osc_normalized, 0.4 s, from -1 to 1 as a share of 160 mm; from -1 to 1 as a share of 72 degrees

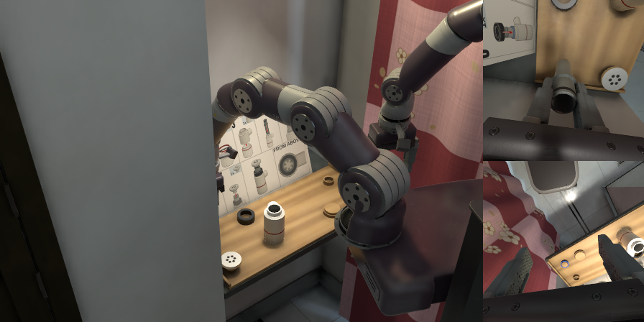R 283 49 332, 0 0 -100, 0 100 0, 94. L 462 454 146, 1 0 -100, -94 -35 -1, 31. Base. Camera -700 585 1182, 78 -15 -61, -21 -98 -2

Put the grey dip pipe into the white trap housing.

[0.000, 0.000, 0.000, 0.000, 0.000, 0.000, -1.00, -0.021, -0.124, 0.387, 0.000, 0.000, 0.000, 0.56, 0.000, 0.000, 0.000]
